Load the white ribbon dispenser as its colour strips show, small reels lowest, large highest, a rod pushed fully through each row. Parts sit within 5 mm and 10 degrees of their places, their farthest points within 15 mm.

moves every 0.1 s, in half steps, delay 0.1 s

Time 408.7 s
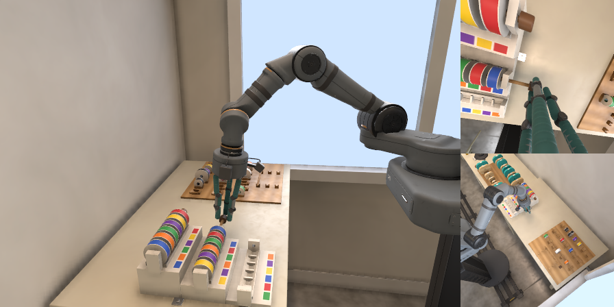C519 R491619461486599502426488566026e549512465

R490496441498500501500
R490496452
R494496466
R497496477
R498496486
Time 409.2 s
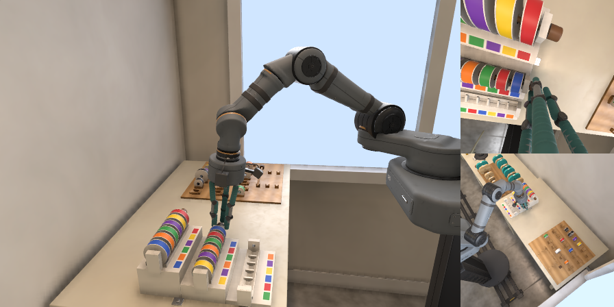C519 R489619452486599502426488566026e547513459

R498496490
hold
hold
R499496498498500501510
R500496504
R503498512
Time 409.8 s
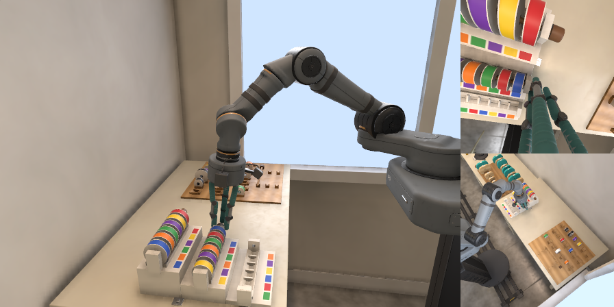C519 R489619451486599502426488566030e547513459

R503498518
R506480519
R508464523
R512466532501500497500
R511480545499500494521
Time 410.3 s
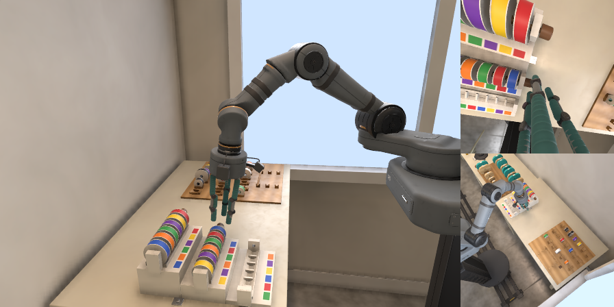C519 R491614457486599501426489566036e550509464

R510504563498500486500
R511524576498498481500
R510526570497498484500
R511518556500500489500
R508510540500500496500
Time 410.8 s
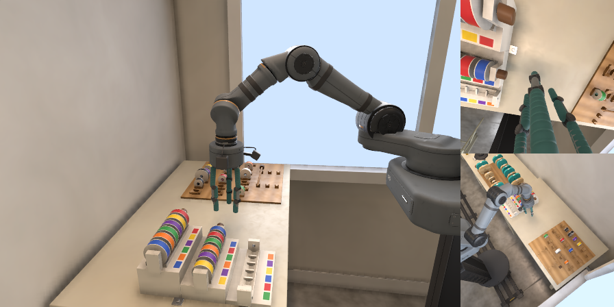C519 R494617474499600499425500566057e546513473

R505504526
hold
R502500504
hold
hold
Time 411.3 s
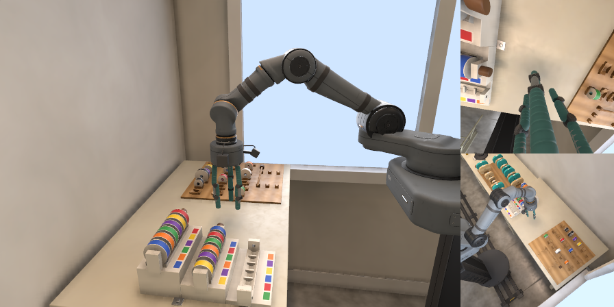C519 R495617479500600500425500566057e546514476

B500499500
B500492500
B500480500
B500467500
B500455500
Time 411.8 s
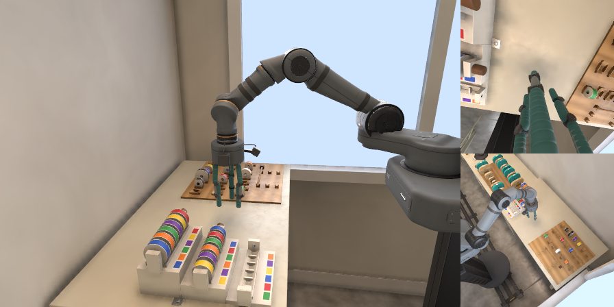C519 R496617484500600500425500566057e547514479

B500446499
B500441499
B500439500
B500440500
B500446500
